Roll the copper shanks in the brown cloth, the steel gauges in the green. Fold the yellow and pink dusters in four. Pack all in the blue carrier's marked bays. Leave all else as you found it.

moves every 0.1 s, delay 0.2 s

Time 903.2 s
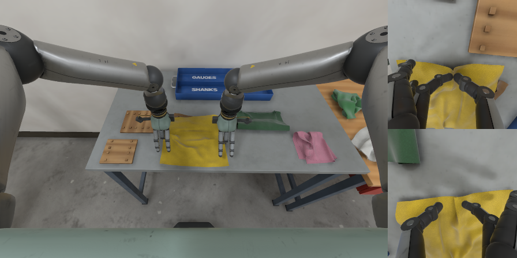C555 R535656354500600502500502400036t500472645i523603629m500526646r477602630e586541319 L469654355500600502499498600000t500511644i523422645m500494644r477422645e418541319 E500554

R500501497t500503500m500498500
R499502497t500504501m500496501
R499502497t500504500i500502498
R500502497t500505500m500495500r500505496
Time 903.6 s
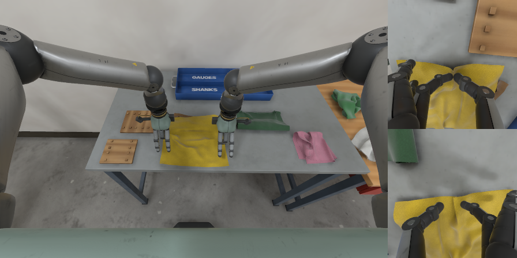C555 R534657353500600502500502400032t500474645i523601631m500524646r477598633e586542319 L469654355500600502499498600000t500511644i523422645m500494644r477422645e418541319 E500554

R500502498t500502499m500497499
R500503498t500507498i500502498m500491497r500503498
R500504499t500502500i500503497m500498500r500503497
R500505499t500503499m500496499r500501499
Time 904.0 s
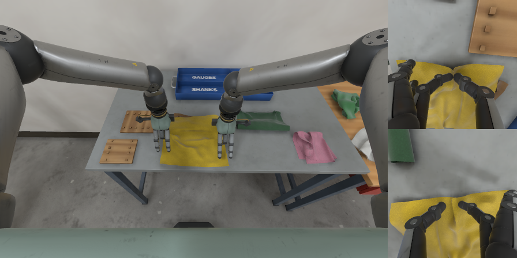C555 R534658353500600502500502400023t500478645i523599632m500519647r477600632e586543319 L469654355500600502499498600000t500511644i523422645m500494644r477422645e418541319 E500554

R500505499t500498501m500503501r500502498
R500504499t500501500m500499500r500501499
R500503499t500505499i500502498m500492498r500497503
Rt500508498i500498501m500488496r500494505
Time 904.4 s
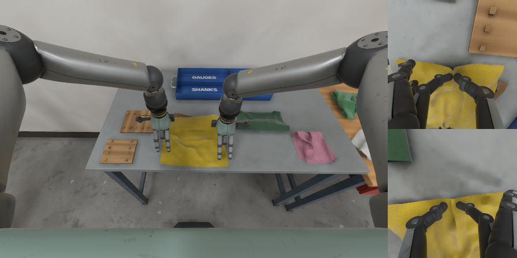C555 R534660353500600502500502400016t500481644i523599633m500515645r477602630e585544319 L469654355500600502499498600000t500511644i523422645m500494644r477422645e418541319 E500554

Rt500506498i500495504m500491497
R500500499t500503499i500495504m500497499r500494505
Rt500501500m500501501r500494505
Rt500500501i500501499m500502502r500493505
